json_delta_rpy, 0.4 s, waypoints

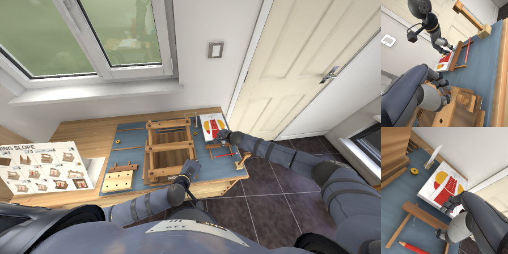R 564 -139 862, 0 0 -100, 97 23 0, 37, tips 15 21 124, 24 73 126, 7 73 125, -10 40 66, -22 39 60. L 365 18 894, 42 8 -91, -78 53 -31, 6, tips 15 -36 124, 24 -56 125, 6 -57 125, -10 -43 56, -22 -42 51. Base. Head 6 52. Camera 125 8 1558, 61 6 -79, 11 -99 0

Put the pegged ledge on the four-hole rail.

{"right": {"thumb": {"thumb_x": 0.1, "thumb_y": 0.0, "thumb_z": 0.0}, "index": {"index_x": 0.0, "index_y": -0.1, "index_z": 0.0}, "middle": {"middle_x": 0.0, "middle_y": -0.5, "middle_z": -0.6}, "ring": {"ring_x": 0.0, "ring_y": 0.0, "ring_z": 0.2}, "little": {"little_x": 0.2, "little_y": -0.2, "little_z": -0.4}}, "left": {"position": {"x": 3.1, "y": 0.3, "z": -7.1}, "grip": 0.00, "thumb": {"thumb_x": 0.1, "thumb_y": -10.6, "thumb_z": -3.6}, "index": {"index_x": -1.1, "index_y": 6.3, "index_z": -3.1}, "middle": {"middle_x": 1.0, "middle_y": 5.2, "middle_z": -2.1}, "ring": {"ring_x": -0.3, "ring_y": 0.6, "ring_z": 0.1}, "little": {"little_x": 0.3, "little_y": 0.0, "little_z": -0.1}}, "base": {"forward": 0.0, "left": 0.1, "turn_left": 0.0}}
